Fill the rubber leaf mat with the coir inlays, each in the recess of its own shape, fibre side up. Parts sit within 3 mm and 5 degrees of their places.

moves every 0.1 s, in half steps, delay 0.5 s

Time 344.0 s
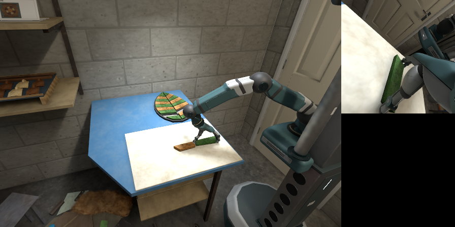C533 R557672444501599488600500509096t515475617i521619617m504612623e605575438

Rt500505502i499490505
hold
R500498500m500499500
R500480500
R502458497499498502500
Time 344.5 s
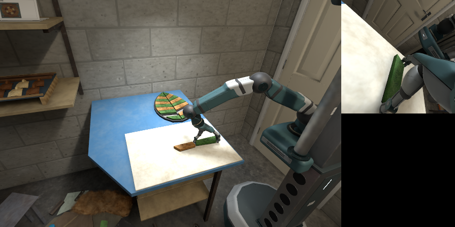C533 R556672444501599488600500509096t515478617i521619617m504613620e605575438

R506452477499494502500
R513460450499488502500
R519474420498480503500
R527486402498474503500
R536494396498472503500
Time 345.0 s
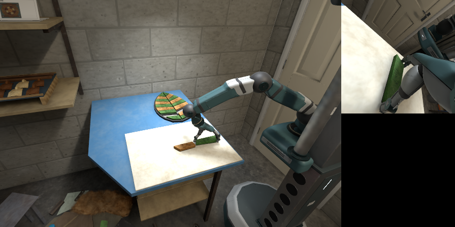C533 R556668443501599488600500510096t516478617i521619617m504613621e606573438

R544496399497472505500
R549496405497472505500
R551496416496474502500
R541498438497478501500
